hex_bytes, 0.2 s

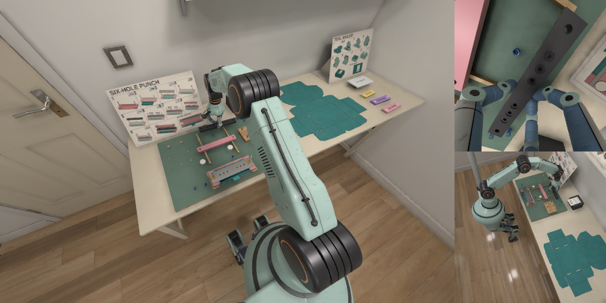R -60 624 622, -1 100 1, -39 -1 92, 20, tips 0 -31 147, 7 8 144, -9 8 143. Base. Head -26 56. Camera 1469, 0 83 56, 100 0 0

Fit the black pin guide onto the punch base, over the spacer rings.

83663F7788167F27E4F678008008008007F27FF800800800800800800800800
